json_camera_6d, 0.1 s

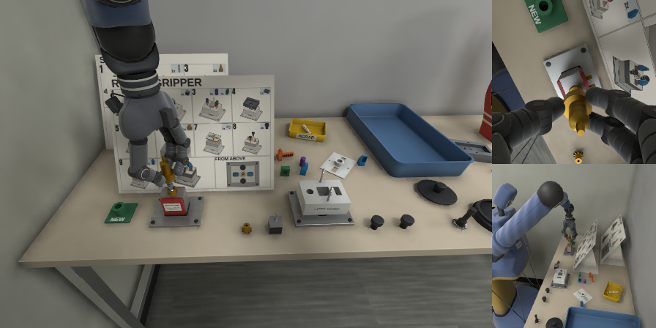R -172 17 488, -1 77 64, 40 -58 71, 19, tips 0 -21 175, 15 21 177, -15 20 177. Camera 461, 0 -77 -64
{"arm": {"position": [-0.172, 0.017, 0.488], "rotation": [-0.917, -0.260, 0.303, 0.399, -0.581, 0.709], "gripper": 0.019, "thumb": [0.000, -0.021, 0.175], "index": [0.015, 0.021, 0.177], "middle": [-0.015, 0.020, 0.177]}}

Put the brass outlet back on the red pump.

{"arm": {"position": [-0.171, 0.024, 0.492], "rotation": [-0.917, -0.260, 0.302, 0.398, -0.581, 0.710], "gripper": 0.005, "thumb": [0.000, 0.001, 0.165], "index": [0.015, 0.003, 0.170], "middle": [-0.015, 0.003, 0.170]}}
